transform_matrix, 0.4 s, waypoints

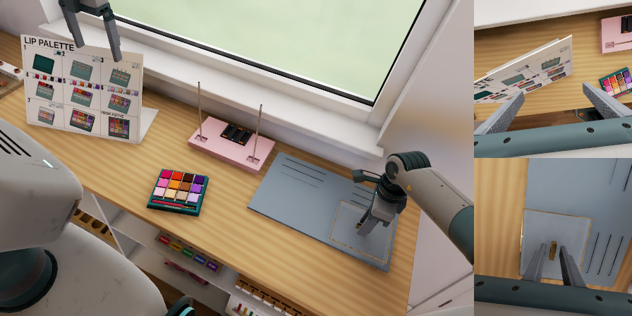R 604 -407 49, 0 0 -100, 100 1 0, 30. L 605 457 318, 0 0 -100, 0 -100 0, 128. Base. Camera 42 -243 813, 60 26 -76, 45 -89 6
right matrix: -0.012 1.000 -0.002 0.604 1.000 0.012 -0.003 -0.407 -0.003 -0.002 -1.000 0.049; gripper: 0.030
left matrix: 1.000 0.001 -0.002 0.605 0.001 -1.000 0.001 0.457 -0.002 -0.001 -1.000 0.318; gripper: 0.128
base: 0.000 0.000 0.000

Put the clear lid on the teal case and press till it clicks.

right matrix: -0.012 1.000 -0.001 0.604 1.000 0.012 -0.003 -0.408 -0.003 -0.001 -1.000 0.048; gripper: 0.000
left matrix: 1.000 0.001 -0.003 0.605 0.001 -1.000 0.001 0.457 -0.003 -0.001 -1.000 0.318
